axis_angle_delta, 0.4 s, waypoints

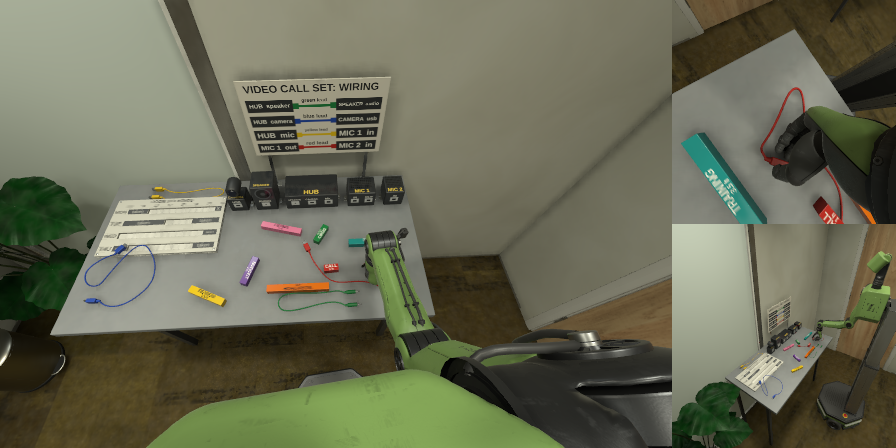R 480 -178 14, 63 15 -77, -74 -20 -64, 16, tips 15 29 124, 25 61 126, 6 59 124, -10 43 56. Base. Head -9 57. Camera 119 -10 845, 53 -8 -84, -15 -99 0

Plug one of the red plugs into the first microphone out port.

position: -0.9 -0.3 0.7; rotation: 0.93 0.31 0.21 0.1; gripper: 1.9; thumb: 0.0 0.1 0.0; index: 0.0 0.0 0.0; middle: -0.1 0.5 0.1; ring: 0.0 0.0 0.0
base: 0.0 0.0 0.0
head: 0.1 0.0
